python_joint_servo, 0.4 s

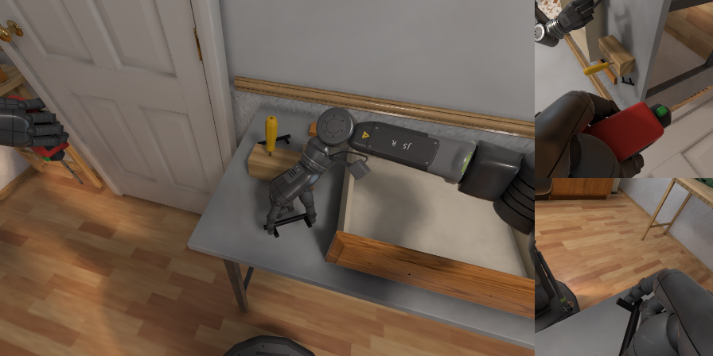R joints 79 26 -90 86 -60 73 125, 372 -15 90, -27 -8 -96, -39 92 3, 57, tips 15 -4 125, 15 92 126, 7 45 63, -10 43 56, -22 41 51. L joints 73 98 -67 102 -50 51 52, 446 468 263, 83 8 -56, 7 97 24, 15, tips 21 -32 123, 25 -75 126, 5 -50 112, -10 -38 102, -21 -41 100. Torso joints 297. Base. Head 5 48. Camera 88 10 583, 64 6 -77, 9 -100 0
right.servo_j([1.384, 0.446, -1.575, 1.509, -1.049, 1.266, 2.174])
right.gripper.move(0.057)
right.move_thumb(0.015, -0.004, 0.125)
right.move_index(0.015, 0.092, 0.126)
right.move_middle(0.007, 0.045, 0.063)
right.move_ring(-0.010, 0.043, 0.056)
right.move_little(-0.022, 0.041, 0.051)
left.servo_j([1.274, 1.715, -1.175, 1.779, -0.869, 0.894, 0.909])
left.gripper.move(0.015)
left.move_thumb(0.021, -0.032, 0.123)
left.move_index(0.025, -0.075, 0.126)
left.move_middle(0.005, -0.050, 0.112)
left.move_ring(-0.010, -0.038, 0.102)
left.move_little(-0.021, -0.041, 0.100)
torso.move(0.297)
base.move(0.000, 0.000, 0.000)
head.move(0.087, 0.838)

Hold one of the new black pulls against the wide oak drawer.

right.servo_j([1.502, 0.462, -1.515, 1.558, -0.970, 1.346, 2.270])
right.gripper.move(0.042)
right.move_thumb(0.016, 0.020, 0.127)
right.move_index(0.017, 0.068, 0.126)
right.move_little(-0.021, 0.041, 0.052)
left.servo_j([1.275, 1.715, -1.173, 1.779, -0.871, 0.898, 0.913])
left.gripper.move(0.001)
left.move_thumb(0.018, -0.059, 0.113)
left.move_index(0.023, -0.063, 0.125)
left.move_middle(0.005, -0.043, 0.107)
left.move_ring(-0.010, -0.032, 0.095)
left.move_little(-0.020, -0.039, 0.099)
